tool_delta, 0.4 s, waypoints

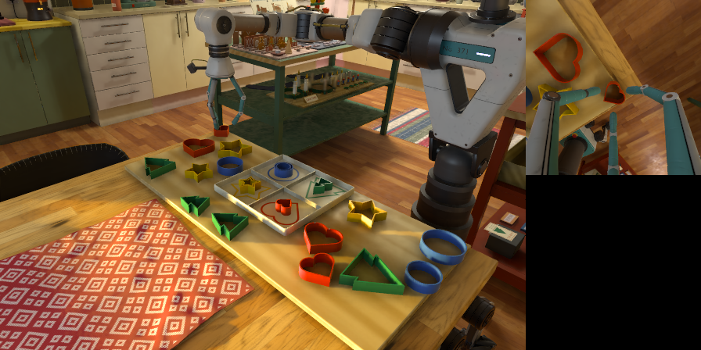R -125 446 1109, 0 100 0, 37 0 93, 58, tips 0 -36 199, 31 18 200, -31 18 199. Base. Camera 503, 0 50 87, 100 -1 0

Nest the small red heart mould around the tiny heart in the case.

R500500526500500500483t500509501i491495500m508496501 B500500500
